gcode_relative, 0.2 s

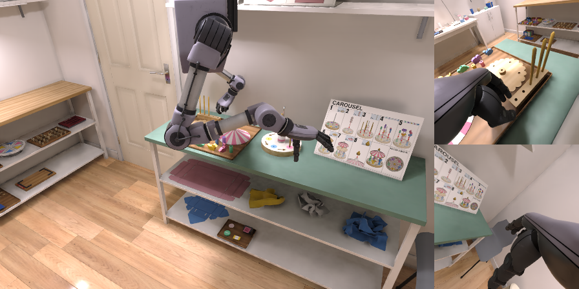R 379 -302 306, 36 -11 -92, 93 13 35, 96, tips 15 -12 123, 26 105 124, 5 106 125, -16 106 122, -40 102 103. L 43 550 86, -8 36 -93, 78 60 16, 26, tips 15 -27 124, 22 -67 125, 5 -68 126, -11 -40 66, -27 -38 60. Base. Camera 90 -1182 885, -4 85 -52, 100 3 -4

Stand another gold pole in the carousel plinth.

T2 G91 G1 X-42.8 Y14.0 Z12.1 A-2.2 B4.1 C-3.9 S25.7
